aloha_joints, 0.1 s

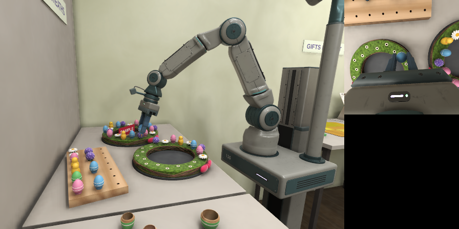R joints 10 23 -17 108 27 37 -52, 559 -179 128, 31 4 -95, 13 -99 0, 27. Torso joints 466. Base. Camera 753 641 358, -37 -91 -19, -93 37 3
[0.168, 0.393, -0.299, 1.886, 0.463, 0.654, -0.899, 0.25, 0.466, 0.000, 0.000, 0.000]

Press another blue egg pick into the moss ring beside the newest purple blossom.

[0.234, 0.359, -0.284, 1.983, 0.492, 0.609, -0.997, 0.13, 0.466, 0.000, 0.000, 0.000]
